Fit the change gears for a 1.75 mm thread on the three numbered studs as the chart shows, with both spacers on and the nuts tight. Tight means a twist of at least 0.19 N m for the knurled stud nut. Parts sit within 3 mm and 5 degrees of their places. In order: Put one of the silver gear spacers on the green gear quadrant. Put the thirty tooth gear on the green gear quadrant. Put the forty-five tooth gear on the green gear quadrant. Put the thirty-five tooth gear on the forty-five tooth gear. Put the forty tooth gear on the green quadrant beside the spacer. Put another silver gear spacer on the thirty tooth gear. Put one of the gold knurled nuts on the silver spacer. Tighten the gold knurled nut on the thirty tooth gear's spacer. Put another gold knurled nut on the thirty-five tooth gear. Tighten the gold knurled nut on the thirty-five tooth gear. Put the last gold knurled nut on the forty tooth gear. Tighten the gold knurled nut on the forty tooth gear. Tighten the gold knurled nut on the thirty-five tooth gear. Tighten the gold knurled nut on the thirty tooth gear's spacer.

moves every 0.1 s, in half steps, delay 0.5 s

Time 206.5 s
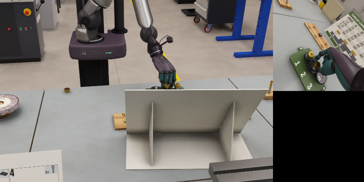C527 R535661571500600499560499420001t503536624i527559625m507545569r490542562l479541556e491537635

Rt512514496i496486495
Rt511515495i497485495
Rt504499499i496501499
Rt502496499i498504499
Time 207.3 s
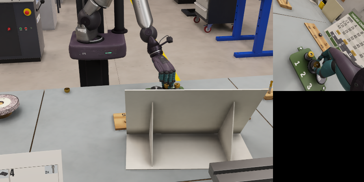C527 R534661571501600499560499420009t514529624i516563625m507545569r490542562l479541556e491537635

Rt487507500i513493500
Rt493508500i506492500
Rt503511499i498490498
Rt510514498i493486496
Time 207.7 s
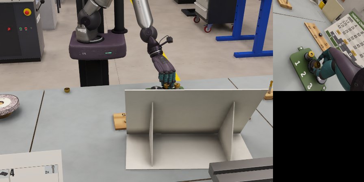C527 R534661571500600499560499420016t513525624i517567625m507545569r490542562l479541556e492537635

Rt512514498i492484495
Rt513509499i494489496
Ri494489496
Rt513509498i494489495
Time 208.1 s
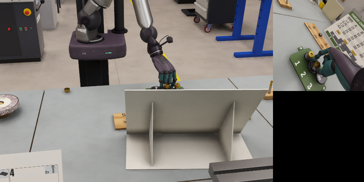C527 R535661571500600499560499420006t500532624i531560625m507545569r490542562l479541556e492537635

Rt513510497i493488495
Rt514511496
Ri494487494
Rt513514495i496486494
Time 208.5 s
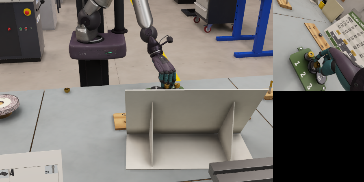C527 R535661571500600499560499420002t503535624i527559625m507545569r490542562l479541556e491537635

hold
Ri499485495
Rt504497500i498502500
Rt504494500i499505500
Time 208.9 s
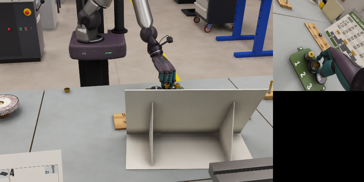C527 R535661571501600499560499420007t507532624i522562626m507545569r490542562l479541556e491537635

Rt501495500i501505500
Rt495498500i506502500
R498500500t488503500i512498500
Rt486507500i514494500
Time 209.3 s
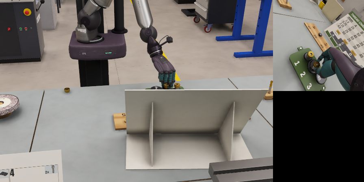C527 R534661571500600499560499420009t512529624i515563625m507545569r490542562l479541556e491537635

Rt490508500i510492500
Rt499510499i502491499
Rt508513498i495487497
Rt512516497i491484495
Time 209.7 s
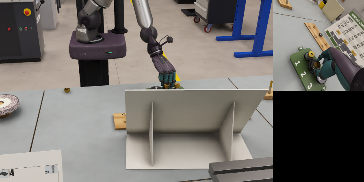C527 R534661571500600499560499420016t511525624i519567625m507545569r490542562l479541556e492537635

Rt513509499i492487496
hold
Rt513509498i494490495
Rt514510497
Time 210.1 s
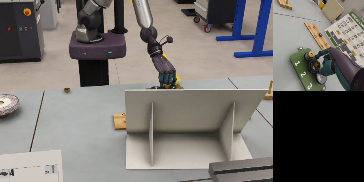C527 R535661571501600499560499420004t501533624i531560625m507545569r490542562l479541556e492537635

Ri494489494
Rt514511496i494488495
Rt515512496
Ri495487495
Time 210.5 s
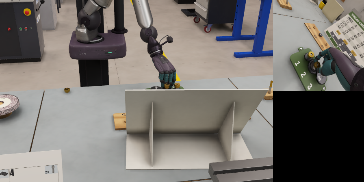C527 R535661571501600499560499420002t503535624i527558625m507545569r490542562l479541556e491537635

Rt514515495
Rt509513496i499488496
Rt507505498i499497498
Rt507497500i499505500
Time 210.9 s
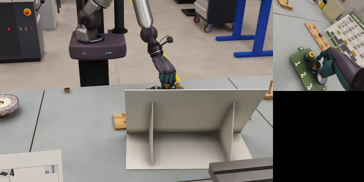C527 R535661571501600500560499420006t505532623i521561625m507545569r490542562l479541556e491537635

Rt506495500i498506500
hold
hold
hold
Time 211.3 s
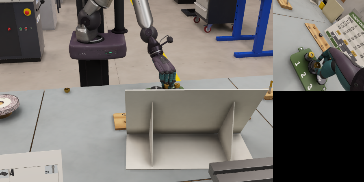C527 R535661571501600499560499420009t509529623i517562625m507545569r490542562l479541556e491537635

Ri500500501
Ri500501500m500500501
Rt500501501i500502501m500499504r500500502l500499502
Rl500498503
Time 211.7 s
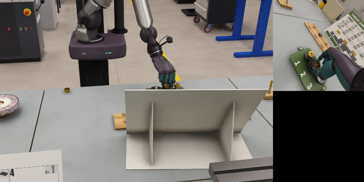C527 R534661571500600499560499420016t515524623i515566624m507545569r490542562l479541556e492537635

R498496502t500499501i499505501m500499504
R498484502r499500502
R492468500496498498500t500495500i499509500l500500501
R468450494488496489500i500504500r500499501e482482545
R438444491479496483500r500499501e495490572
R403450485471498477500e512502577
R377462482467502474500r500499501e523514555
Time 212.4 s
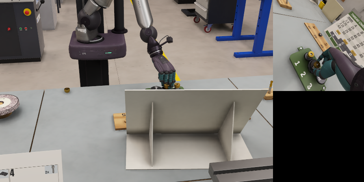C527 R534661571500600499560499420016t515525624i515567625m507544573r490542564l479539559e492537635

R357476477469504476500e529518519
R349486479475506483500e527520481
R347494483484506489500e512512453
R346498489492508496500e497502434
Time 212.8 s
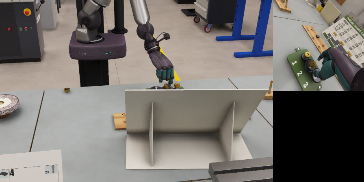C527 R531655570504600495561493421024t515520624i515574626m507544574r490541565l478539560e489534640

R348500495498508500500e481496427
R348500501504510502500e468488424
R350500507514512509500e449478439
R351498511521514513500e436470457
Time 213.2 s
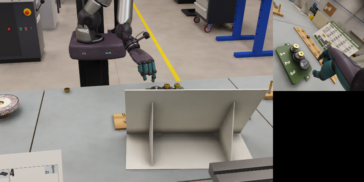C527 R511650566516596479558473423024t515520624i515574626m507544574r490540566l478539560e492536646

R353498517525516515500e429468471
R353498523525518515500e433472475
R352498529523520513500e439478475
R354498535521520511500e449486470
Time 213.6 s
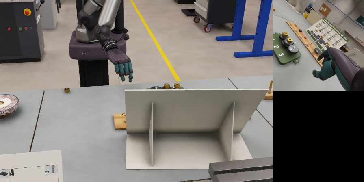C527 R485650564516596476554471421024t515520624i515574626m507544574r490540566l478539560e488535632

R356500541518522509500
R358506547516524507500
R361520551512526507500
R373534552510524504500
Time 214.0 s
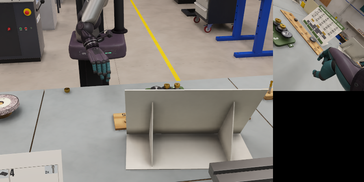C527 R464650567509599486549483415024t515520624i515574626m507544574r490540566l478539560e480532628

R400548543506518502500
R428554533
R459550520
R477540511502500500500
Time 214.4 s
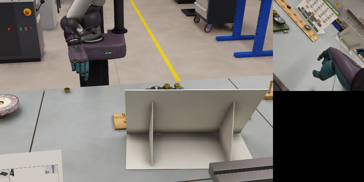C527 R441650573503600495539494408024t515520624i515574626m507544574r490540566l478539560e472530622

R492524506
R496514504
hold
R500502502500500502500
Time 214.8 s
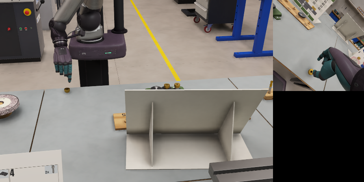C527 R424656580501600499529499404024t515520624i515574626m507544574r490540566l478539560e465536604

hold
hold
R498498502500500500500
hold
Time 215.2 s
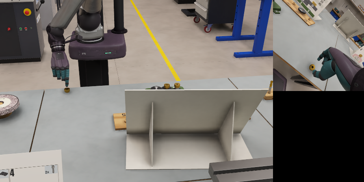C527 R421661581501600500529500404024t515520624i515574626m507544574r490540566l478539560e461541595

hold
hold
hold
hold
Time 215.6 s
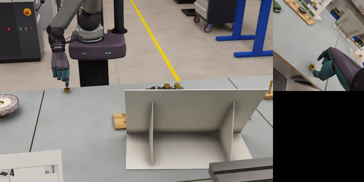C527 R421662581500600500529500404024t515520624i515574626m507544574r490540566l478539560e462541594

hold
hold
R500500502
hold
R502500502
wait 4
R498522504e496528466
R496542506
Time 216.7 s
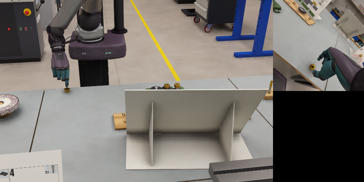C527 R421662581500600500529500404024t515520624i515574626m507544574r490540566l478539560e461541594

R496550506
R498542504
R498530502
R500524502
hold
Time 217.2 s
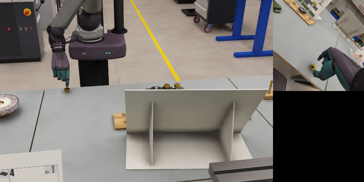C527 R421662581500600500529500404024t515520624i515574626m507544574r490540566l478539560e462542594

hold
hold
hold
Rt500506500i500493500
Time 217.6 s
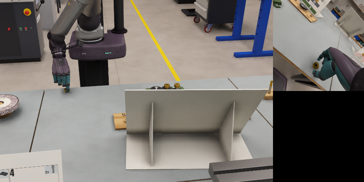C527 R421669582500600500529500404024t515520624i515574626m507544574r490540566l478539560e459550585

Rt500512500i500487500
Ri500487500
Rt500510500i500493500
Rt501501500i501496499
Rt501506498i502491497m500500498r500500498l501500498
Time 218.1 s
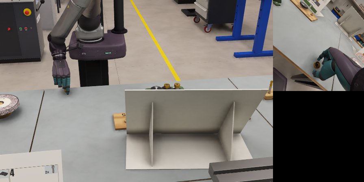C527 R421671582500600500529500404024t515520624i515574626m507544574r490540566l478539560e458552582

Rt501511496i502485495m500500497r500500497l501500497
Rt501514495
Rt501516495i502485495m500500497r500500497l501500497
Rm500500497r500500497
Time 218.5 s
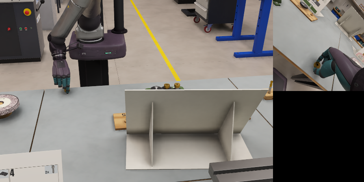C527 R421671582500600500529500404011t515528625i515564626m507544574r490540566l478539560e458552583

Rt501515496m500500497l501501497
Rm500500497r500500497
hold
Rm500500497r500501497l500500498
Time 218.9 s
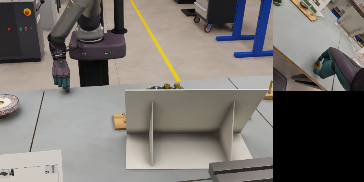C527 R421671582500600500529500404010t515528624i515562625m507544572r490540564l479539557e458552582

hold
R498492502m500500497r500501498l500501498
R498478502
R502454500500502500500m500501498r500501499l500501499
R508428496500506500500e539420598
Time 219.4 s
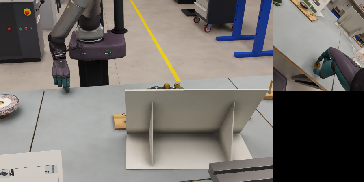C527 R421671582500600500529500404010t515529624i515562625m507544567r490540560l479540554e458552582

R527410487500504500500e555402643
R551406474500498500500m500500499r499501499l500501499
R578418464498490498500
R598438455492484498500
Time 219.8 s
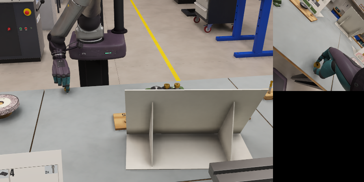C527 R421670582500600500529500404010t515529624i515562625m507544564r490541557l479541552e458551583

R612460453488480495500e525464613
R620478454486478493500e527484573
R624490458484478493500e534500546
R628496462482480491500e541508530
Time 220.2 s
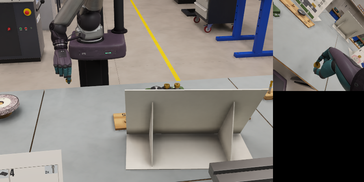C527 R426656579500600500529500404010t515529624i515562625m507545563r490542556l478541551e466537602

R632498468479480489500e547514522
R633500476477482487500e555520519
R633500482477484487500e561526521
R633500488477486487500e569530525
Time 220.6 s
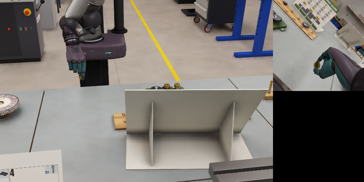C527 R446650570503600494540493409010t515529624i515562625m507545563r490542556l478542551e472529625

R634500494480486489500e564528535
R634500500486488491500e552520549
R636498504496488498500e527508561
R636498508508490504500e503494566
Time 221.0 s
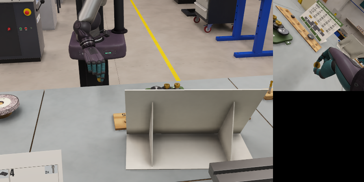C527 R465650565509598485547482414010t515529624i515562625m507545563r490542556l478542551e477530628

R637500515518490511500
R639502519525492517500
R629504522527494519500
R611506521527496519500
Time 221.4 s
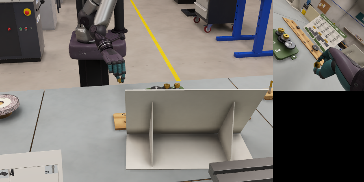C527 R487650564515596476552472420010t515529624i515562625m507545563r490542556l478542551e487534633

R583506516521496517500
R556508511515498513500
R532508506510500508500
R516506503
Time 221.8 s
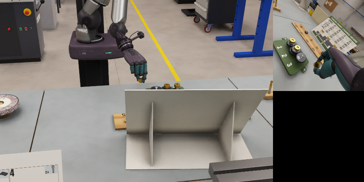C527 R509651566510599487558483420010t515529624i515562625m507545563r490542556l478542551e487533642

hold
R500502502
hold
hold
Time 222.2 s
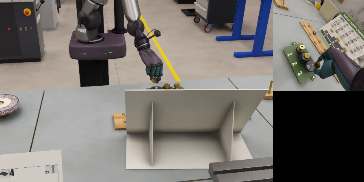C527 R522653569501600498560498420010t515529624i515562625m507545563r490542556l478542551e480530637

hold
hold
hold
hold
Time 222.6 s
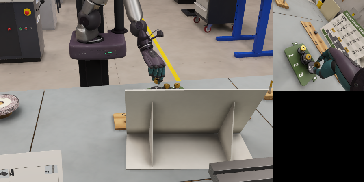C527 R523654569500600500560500420010t515529624i515562625m507545563r490542556l478542551e479530634

R496498502
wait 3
R498508500
R500518498
R500524498
R500524498
R498522500
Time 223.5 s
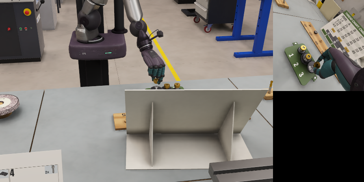C527 R523654569500600500560500420010t515529624i515562625m507545563r490542556l478542551e480530634

R498518502
Rt500515496r500501500
R498506502
hold
